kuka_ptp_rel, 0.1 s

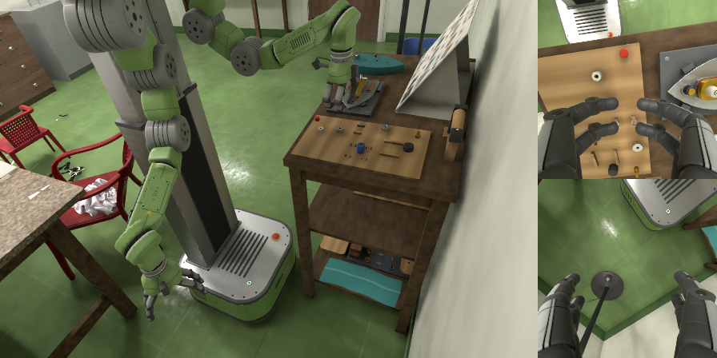R joints 68 -34 37 79 149 99 29, 175 -430 689, 0 0 -100, 60 80 0, 126, tips 18 -74 147, 18 74 147, -18 74 147, -18 -74 147. L joints 3 -33 76 74 108 161 7, 418 215 939, 0 1 -100, 16 99 1, 22, tips 18 19 130, 18 -19 130, -18 -19 131, -18 19 131. Torso joints 735. Base. Camera 692 -651 1483, -42 61 -67, 88 45 -14

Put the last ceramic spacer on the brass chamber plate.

R: PTP_REL {A1 -0.02, A2 -0.40, A3 0.50, A4 0.45, A5 -0.33, A6 0.74, A7 -0.30}
L: PTP_REL {A1 -2.33, A2 -2.01, A3 0.01, A4 1.12, A5 2.21, A6 -2.56, A7 9.58}
L: GRIP(21.7)
SET_torso({t1 -3.7})
